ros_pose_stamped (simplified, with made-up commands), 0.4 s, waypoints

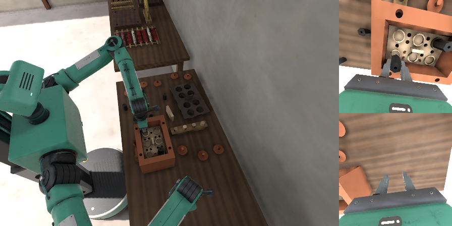R 504 -489 926, 0 1 -100, -18 -98 -1, 40. L 454 -58 903, 0 -1 -100, -17 -99 1, 26. Base. Camera 393 -575 1788, 22 52 -83, 92 -39 0
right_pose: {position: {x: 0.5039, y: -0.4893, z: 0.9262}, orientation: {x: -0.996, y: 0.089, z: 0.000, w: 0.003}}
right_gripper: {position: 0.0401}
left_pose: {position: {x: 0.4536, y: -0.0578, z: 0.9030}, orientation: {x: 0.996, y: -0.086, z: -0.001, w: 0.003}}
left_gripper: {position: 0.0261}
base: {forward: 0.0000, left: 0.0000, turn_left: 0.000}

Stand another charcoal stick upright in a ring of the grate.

right_pose: {position: {x: 0.5039, y: -0.4892, z: 0.9262}, orientation: {x: -0.996, y: 0.089, z: 0.000, w: 0.002}}
left_pose: {position: {x: 0.4538, y: -0.0582, z: 0.8795}, orientation: {x: 0.996, y: -0.086, z: -0.001, w: 0.003}}
left_gripper: {position: 0.0136}
